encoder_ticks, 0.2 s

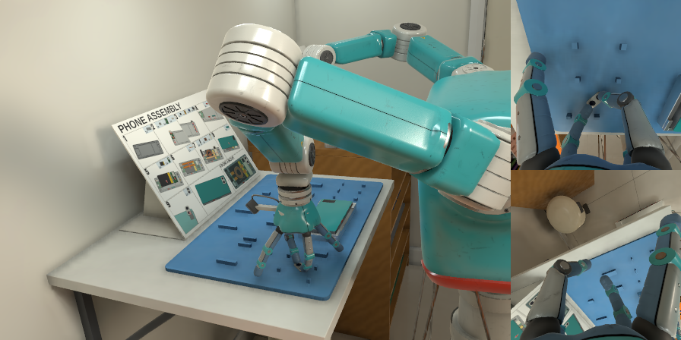R joints 98 80 -82 112 107 -87 -57, 431 -314 126, -1 0 -100, -32 95 0, 22, tips 0 -18 123, 96 0 108, 0 18 123, -96 0 109. L joints 118 57 -117 131 -80 53 41, 342 181 21, -1 0 -100, 71 -71 -1, 16, tips 0 14 123, 85 0 117, 0 -16 124, -86 0 117. Torso joints 340. Base. Camera 83 892 480, 40 -85 -33, -91 -39 -9
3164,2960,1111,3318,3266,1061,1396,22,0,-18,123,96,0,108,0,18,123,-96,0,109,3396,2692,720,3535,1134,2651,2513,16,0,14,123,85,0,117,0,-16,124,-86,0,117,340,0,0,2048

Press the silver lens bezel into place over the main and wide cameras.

3165,2960,1111,3318,3266,1061,1396,22,0,-18,123,96,0,108,0,17,123,-96,0,109,3402,2698,724,3537,1143,2657,2508,2,0,7,120,79,0,120,0,-5,119,-85,0,118,340,0,0,2048
